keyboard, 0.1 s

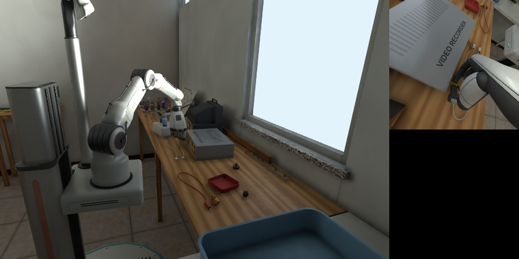R -76 520 1461, 1 94 34, 16 34 -93, 0, tips 25 53 154, 26 79 156, 9 64 89, -14 61 80, -31 59 72. Base. Camera 1358, 1 30 96, 100 -2 0

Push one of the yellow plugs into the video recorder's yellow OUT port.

> d1
